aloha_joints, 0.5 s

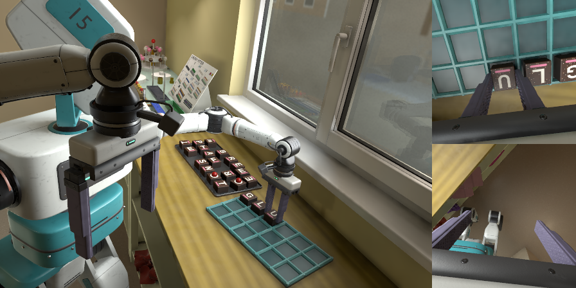R joints 155 28 -125 83 -37 102 -137, 401 -182 369, 0 0 -100, 0 -100 0, 128. L joints 84 67 -82 82 -93 91 -100, 483 465 36, 0 0 -100, -91 41 0, 44. Torso joints 276. Base. Camera 717 -503 726, -41 81 -42, 87 49 10
[1.459, 1.175, -1.434, 1.427, -1.617, 1.596, -1.748, 0.35, 2.710, 0.481, -2.185, 1.447, -0.638, 1.774, -2.399, 1.00, 0.276, 0.000, 0.000, 0.000]

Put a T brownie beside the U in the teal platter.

[1.464, 1.175, -1.431, 1.427, -1.617, 1.603, -1.749, 0.40, 2.710, 0.482, -2.185, 1.447, -0.638, 1.774, -2.399, 1.00, 0.276, 0.000, 0.000, 0.000]
